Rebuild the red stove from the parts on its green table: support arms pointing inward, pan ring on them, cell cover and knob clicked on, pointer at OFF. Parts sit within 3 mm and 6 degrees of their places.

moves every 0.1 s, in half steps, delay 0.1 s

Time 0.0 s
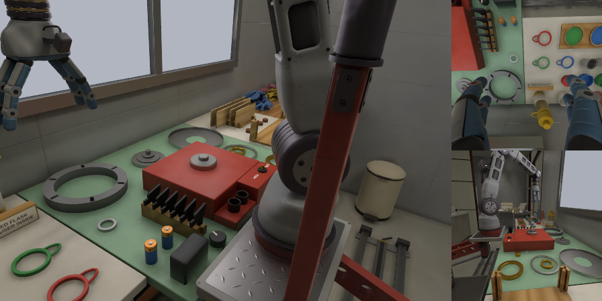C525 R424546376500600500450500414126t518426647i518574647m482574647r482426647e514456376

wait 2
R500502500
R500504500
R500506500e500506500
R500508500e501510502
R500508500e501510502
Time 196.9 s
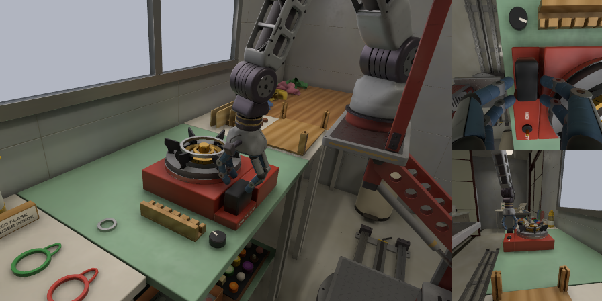C525 R517593409499600504413498549042t519472644i518530645m482530646r482472646e557448431

R502460501t500496502m500502501r500496501
Rt500496502i500502501m500502501r500496501
R500500500t500497502i500502501m500502501
hold
B500502500
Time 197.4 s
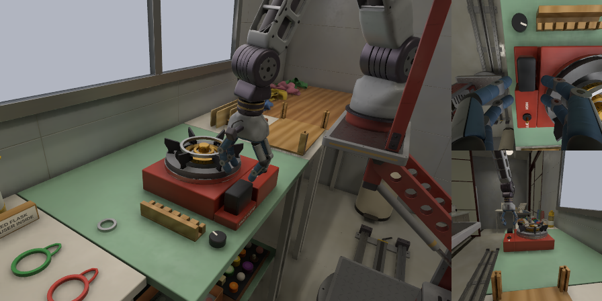C525 R518588409500600504413498549049t519468646i518532646m482533647r482468646e560445433

B500510500
B500523500
B500533500
B500533500
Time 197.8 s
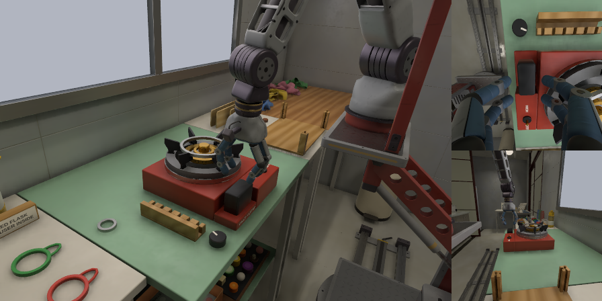C525 R515588405500600504413498549049t519467647i518533646m482533647r482468647e558445429

B500520500
hold
hold
hold
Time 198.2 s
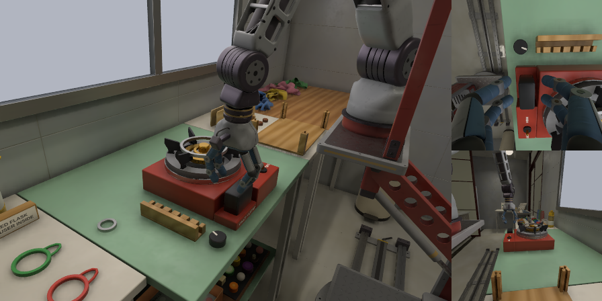C525 R511588396500600504413498549049t519467647i518533646m482533647r482468647e553445421

hold
hold
R494502500
R466508499t500504500i500497500m500496500r500503500
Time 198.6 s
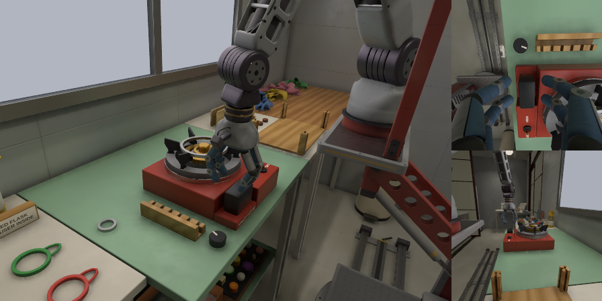C525 R511588397500600504413498549049t519467647i518533646m482533647r482468647e553445421

R434514496500498500500t500506499i500492499m500491499r500508499
R412520497498496501500t500521494i500471491m500470490r500530490
R403522497t500501500i500499500m500499500r500501500
R399522498498498501500
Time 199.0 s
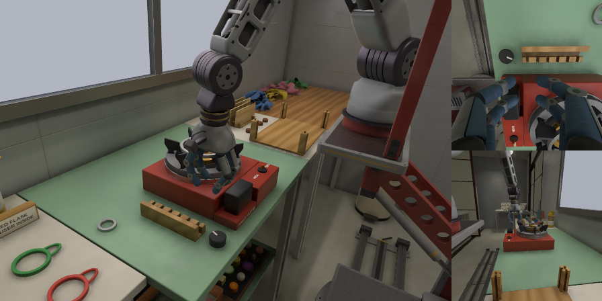C525 R493592396500600503412498548018t519481644i518515642m482514642r482486642e543454422

R401522496498498501500
R401524496498498501500
R401526496498496501500i500502501
R401526496
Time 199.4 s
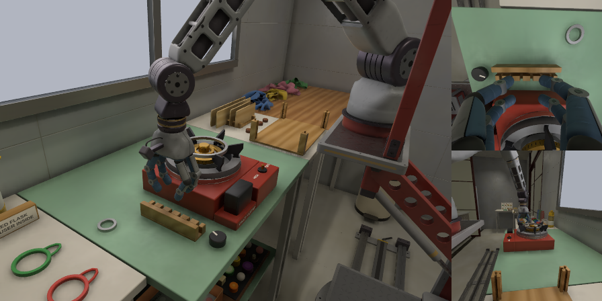C525 R471597395500600502411499546041t519472646i518529646m482528646r482472646e531467422

R403528495498498501500
R403530497498498501500
R405534496499496502500
R416538497499496502500
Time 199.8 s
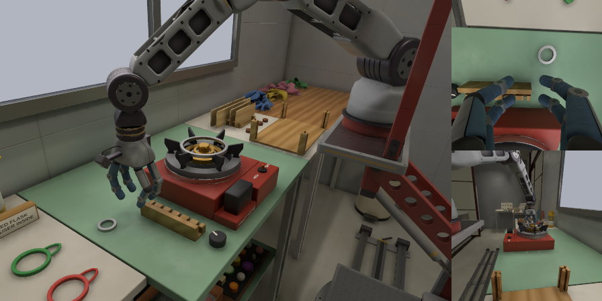C525 R450604394501600501410500544041t519472646i518529647m482529646r482471646e521486423

R432540497
R462526499
hold
hold
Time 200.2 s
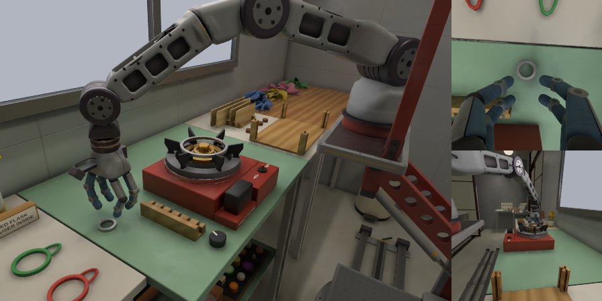C525 R441609394500600501410500543041t519472646i518529647m482529646r482471646e517499423

R500500500498500501500
hold
hold
hold
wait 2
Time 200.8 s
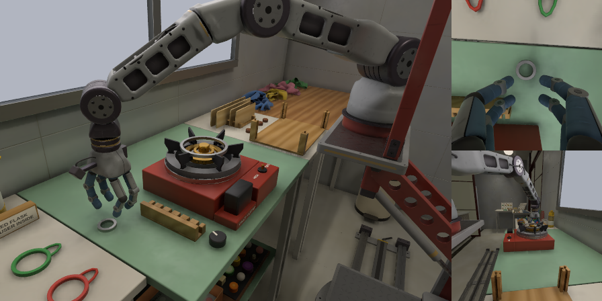C525 R441609394500600500410500543041t519472646i518529647m482529646r482471646e517499423

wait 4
R494512487
R488526472
R488534474
R493532483
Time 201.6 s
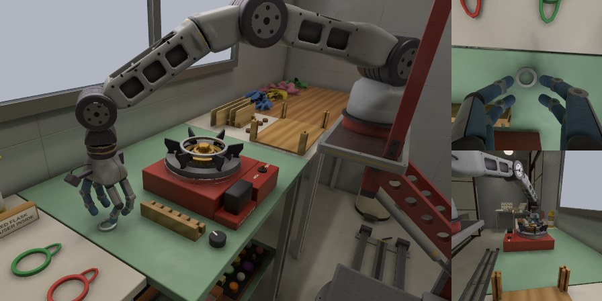C525 R439613390500600500410500543041t519472646i518529647m482529646r482471646e516503422

R497530490
R499526496
hold
R500504500
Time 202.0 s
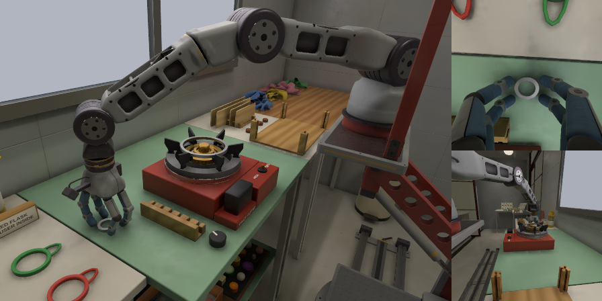C525 R438619388500600500410500543041t519472646i518529647m482528646r482471646e516511420

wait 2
R500502500t500503500i500497500m500497500r500503500
Rt500507500i500493500m500493500r500506500
Rt500510500i500490500m500490500r500510500
Rt500504500i500496500m500496500r500505500
Rt500504499i500493499m500494499r500506499
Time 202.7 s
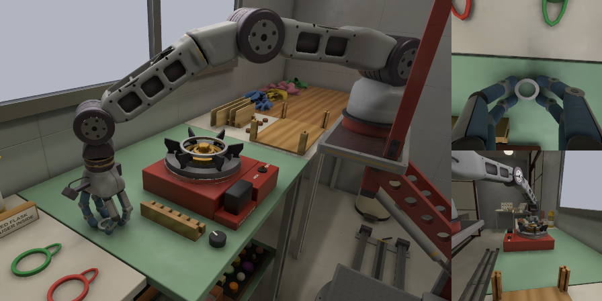C525 R438619388500600500410500543027t519479647i518522647m482522647r482478646e516511420

Rt500506497i500490496m500490496r500509497
Rt500509497i500487495m500487495r500512496
R500498500i500488496m500488496
R500486500i500490497m500490497
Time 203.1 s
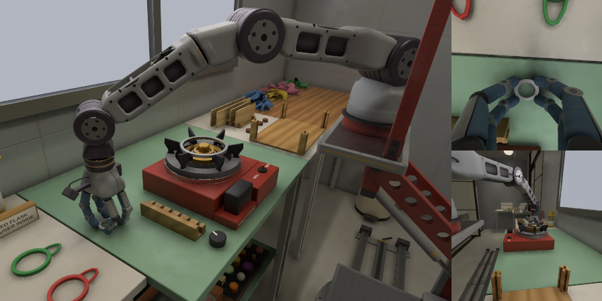C525 R438618388500600500410500543022t519481646i518519645m482519645r482480645e516511420

R502474501500498500500t499506498i500492498r500509497
R502458501500490500500i500492498
R507444504500484500500i500492497m500492497r500510497
R519432509502478499500
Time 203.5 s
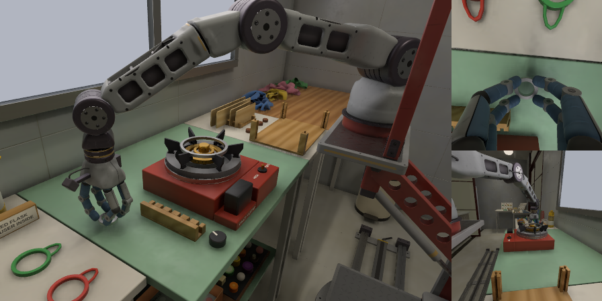C525 R439610389500600500407500537017t519484645i518517645m482517645r482480646e517503421

R532426516502474499500
R547424524500470500500
R560428533500468500500
R571434538499466498500
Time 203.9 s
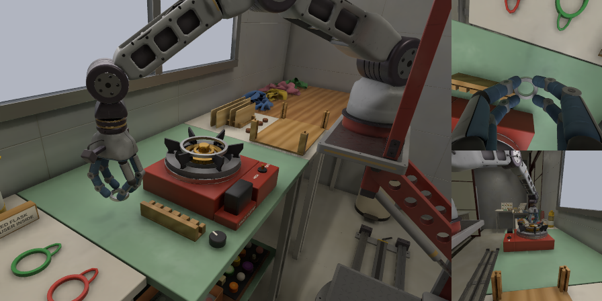C525 R449594394499600500401499516017t519484645i518517645m482517645r482480646e523480424

R576444540501466498500
R581452541501468498500
R583458542499468498500
R586464546500466500500
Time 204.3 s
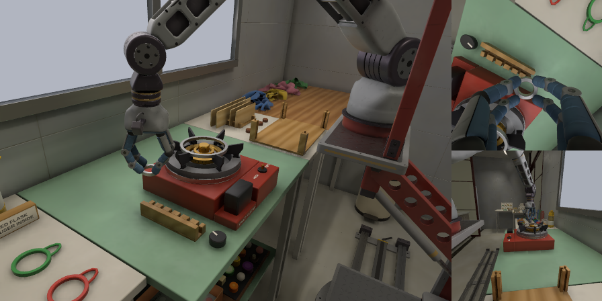C525 R466583403500600500400500490017t519484645i518517645m482517645r482480646e534459430

R589468547502466499500
R589474547501468498500
R589480547501468498500
R591486546499466498500
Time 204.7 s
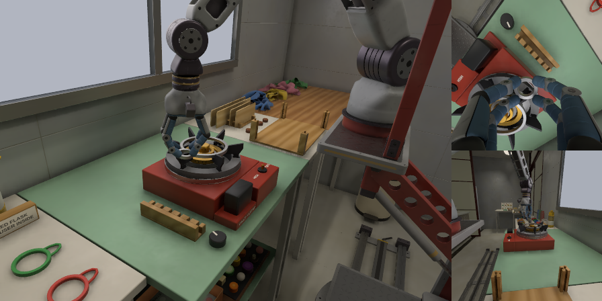C525 R486577414500600500406500466017t519484645i518517645m482517645r482480646e546444436

R593490546499466498500
R591494546502468499500
R591498546502468499500
R591506548499468498500
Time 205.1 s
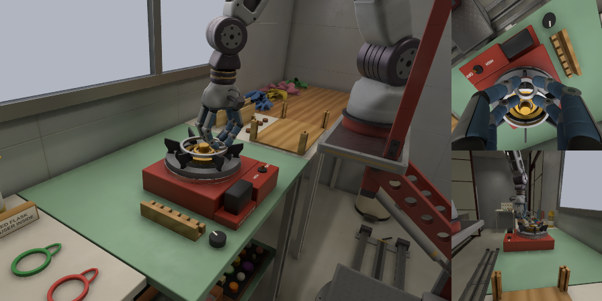C525 R504575422499600500416499446017t519484645i518517645m482517645r482480646e555437440

R591514548499466498500
R588522545502466499500
R584534544502468499500
R574548539499468498500
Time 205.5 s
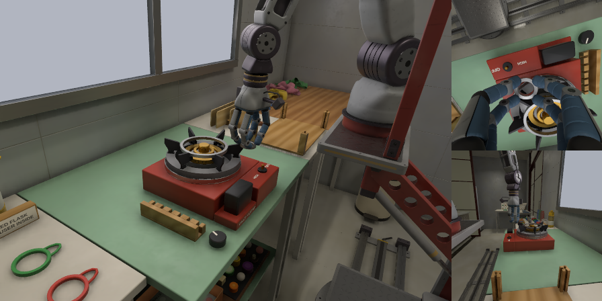C525 R523579433499600500433500426017t519484645i518517645m482517645r482480646e562431444

R559560531499470498500
R534560517500478500500
R514552506500486500500
R504530501
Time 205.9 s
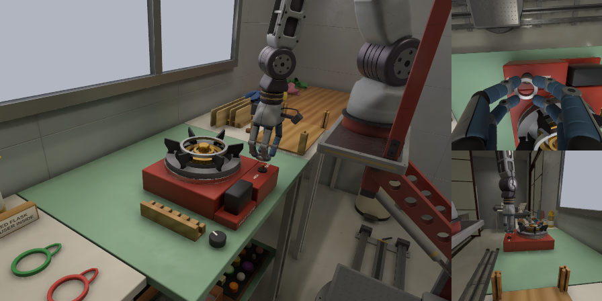C525 R534593438500600500449500414017t519484645i518517645m482517645r482480646e553437444

R500510500502498499500
R500500500
R500500500500500500500
hold
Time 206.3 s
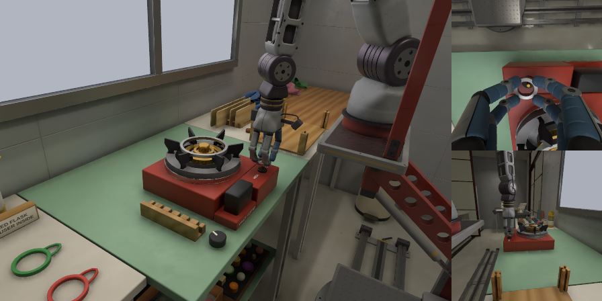C525 R534594438500600500450500414017t519484645i518517645m482517645r482480646e552438443

hold
hold
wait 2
R499500496502500501500
R496502493505500503500
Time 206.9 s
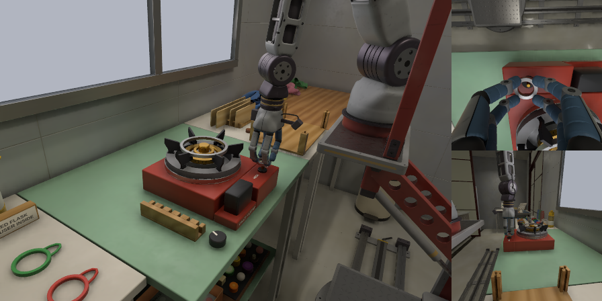C525 R534594438500600501450500414017t519484645i518517645m482517645r482480646e552438443

R496508493
R498516499
R500522500
R500522500
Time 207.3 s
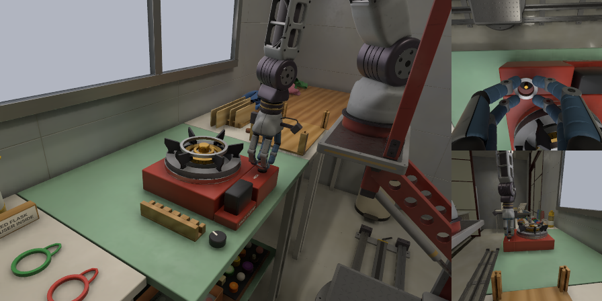C525 R534597437499600502450501414017t519484645i518517645m482517645r482480646e549441441

R500520500
R498516501
hold
hold
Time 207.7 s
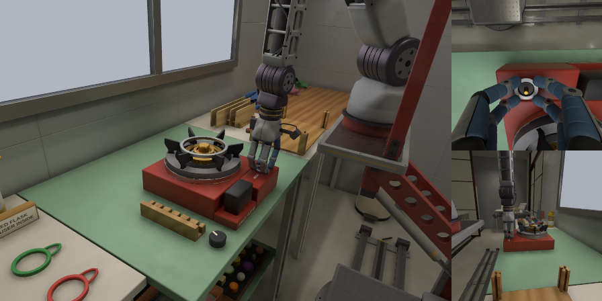C525 R534600437500600502450501414018t519484644i518518645m482517645r482481645e546443440

hold
Rt499501500i500493498m500494498r500507497
Rt499496501i500499500m500501500r500501499
Rt499490502i500507501m500508501r500494501
Rt500488503i500510502m500510502r500491502
Rt500488502i500511502m500511502r500490502
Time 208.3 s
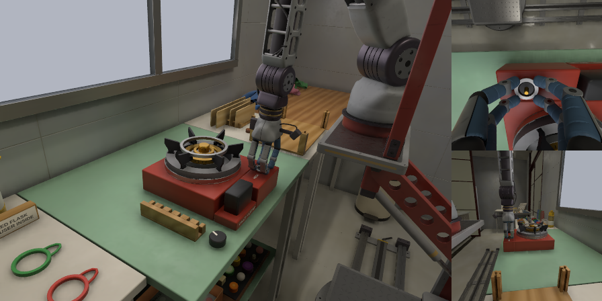C525 R534600437500600502450501414030t518476646i518523646m482523646r482477646e546444440

Rt500493501i500508501m500506501r500494501
R500498500t500498500i500505500m500502500r500498500
R500498500t500501500i500503500
R499490498i500501500
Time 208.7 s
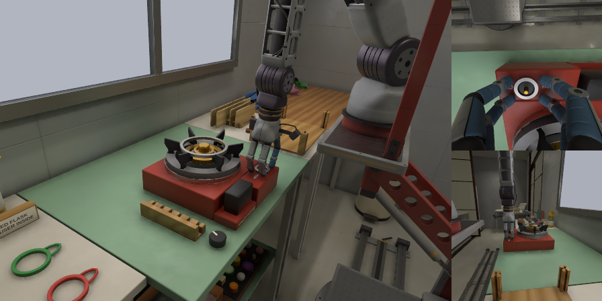C525 R534600437500600502450501414043t518470647i518529647m482528646r482472647e546444440

R499482496i500499500
R499478496i500498500
R499480496
R489476482
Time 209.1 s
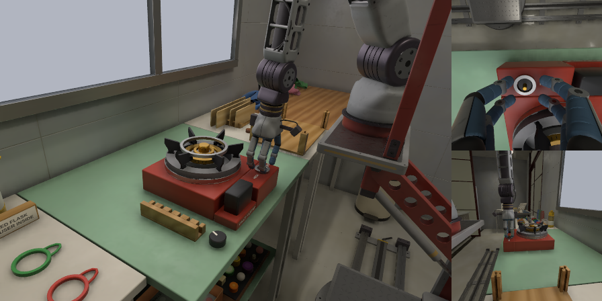C525 R533596437499600502450501414041t518472647i518529646m482528646r482472647e549441440

R473470456499502498500
R458468433500504500500
R450472421498504501500
R449480417
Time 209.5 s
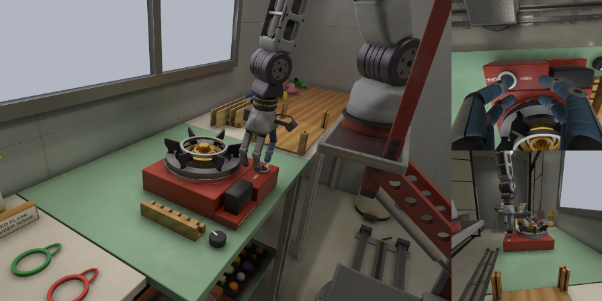C525 R527590426499600502448501415041t518472647i518528646m482528646r482472647e555438437

R448486415498502499500
R446492416499504498500
R444498416500504500500
R446506416498504501500
